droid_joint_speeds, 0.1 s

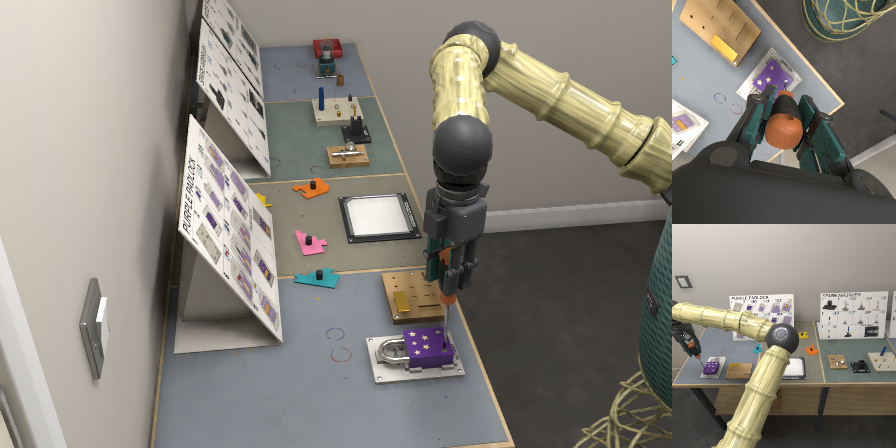R joints 115 17 92 104 -65 -94 -130, 581 133 200, 0 -1 -100, -62 78 -1, 31. Torso joints 479. Base. Camera 679 1081 930, 7 -83 -56, -100 -8 -1

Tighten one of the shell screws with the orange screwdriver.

[-0.02, -0.01, -0.04, 0.03, -0.03, 0.05, 0.01, 0.81, 0.000, 0.000, 0.000, 0.00]
